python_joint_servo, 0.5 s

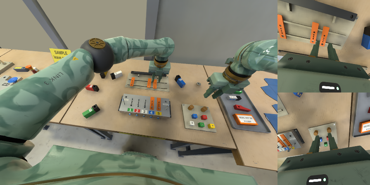R joints 108 63 -103 117 123 -101 84, 438 -297 132, 0 1 -100, 0 -100 -1, 28. L joints 98 -11 -110 44 130 -91 80, 572 -50 66, 1 1 -100, -1 -100 -1, 28. Torso joints 292. Base. Camera 156 9 497, 57 7 -82, 13 -99 0
right.servo_j([1.891, 1.108, -1.799, 2.037, 2.143, -1.756, 1.465])
right.gripper.move(0.028)
left.servo_j([1.716, -0.186, -1.912, 0.768, 2.270, -1.584, 1.393])
left.gripper.move(0.028)
torso.move(0.292)
base.move(0.000, 0.000, 0.000)

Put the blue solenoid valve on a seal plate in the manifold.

left.servo_j([1.661, -0.201, -1.919, 0.721, 2.227, -1.549, 1.357])
